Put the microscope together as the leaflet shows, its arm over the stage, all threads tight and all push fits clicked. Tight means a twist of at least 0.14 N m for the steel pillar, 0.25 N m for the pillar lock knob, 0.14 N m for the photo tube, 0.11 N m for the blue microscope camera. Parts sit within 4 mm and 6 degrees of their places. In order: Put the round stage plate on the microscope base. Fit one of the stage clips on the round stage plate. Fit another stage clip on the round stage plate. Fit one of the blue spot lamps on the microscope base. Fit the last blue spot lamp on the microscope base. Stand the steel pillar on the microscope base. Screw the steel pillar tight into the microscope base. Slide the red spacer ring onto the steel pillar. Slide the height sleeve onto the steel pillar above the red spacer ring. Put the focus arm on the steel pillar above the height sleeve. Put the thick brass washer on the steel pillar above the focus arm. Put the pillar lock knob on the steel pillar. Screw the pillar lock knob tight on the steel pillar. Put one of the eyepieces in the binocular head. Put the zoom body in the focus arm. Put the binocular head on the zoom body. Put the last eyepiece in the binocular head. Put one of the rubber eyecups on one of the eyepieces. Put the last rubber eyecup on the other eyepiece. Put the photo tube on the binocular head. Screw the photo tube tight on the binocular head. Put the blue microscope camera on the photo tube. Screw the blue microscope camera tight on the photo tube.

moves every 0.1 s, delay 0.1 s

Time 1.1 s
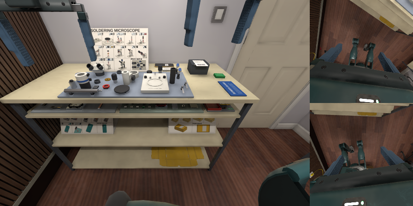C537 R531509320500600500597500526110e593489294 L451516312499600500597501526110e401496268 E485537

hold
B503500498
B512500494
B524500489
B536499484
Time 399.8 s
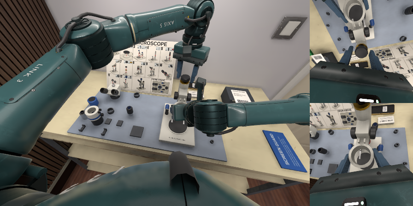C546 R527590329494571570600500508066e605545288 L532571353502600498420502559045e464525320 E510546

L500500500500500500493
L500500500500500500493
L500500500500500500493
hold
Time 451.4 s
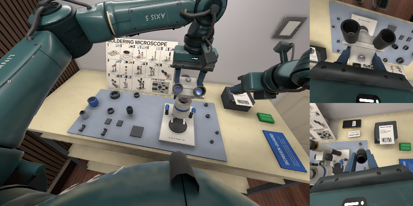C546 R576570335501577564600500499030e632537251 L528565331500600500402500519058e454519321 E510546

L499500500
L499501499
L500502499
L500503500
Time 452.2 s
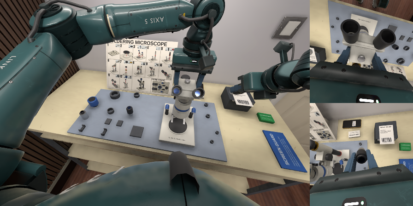C546 R576570335501577564600500499030e632537251 L527567331500600500402500519058e453520321 E510546

L500501499
L500501500
L500501500
L500501500
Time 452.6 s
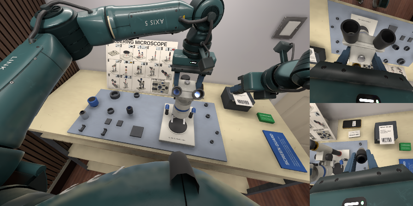C546 R576570335501577564600500499030e632537251 L528568331500600500402500519058e453521321 E510546

L500501499
L500501499
L500501500
L500502500
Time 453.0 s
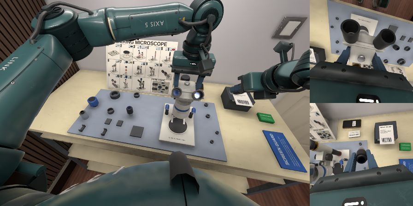C546 R576570335501577564600500499030e632537251 L528569331500600500402500519058e453521321 E510546

hold
L499501499
L499501499
L500501500
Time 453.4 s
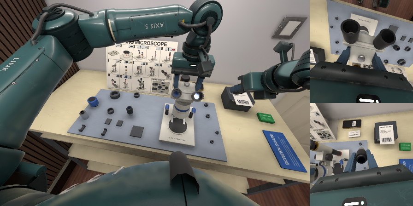C546 R576570335501577564600500499030e632537251 L527570331500600500402500519058e453522321 E510546

L500501500
L500501500
L500502500
hold
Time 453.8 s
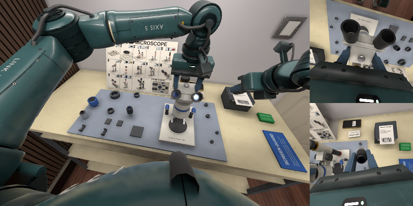C546 R576570335501577564600500499030e632537251 L527570331500600500402500519058e453522322 E510546

L500499500
hold
hold
hold
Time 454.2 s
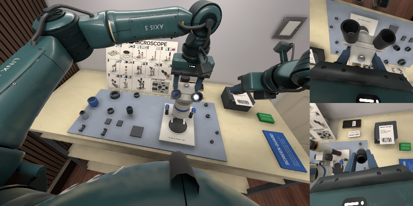C546 R576570335501577564600500499030e632537251 L527570331500600500402500519058e453522322 E510546

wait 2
L500500500
L500501500
L500501500500501500500
hold
L500502500
hold
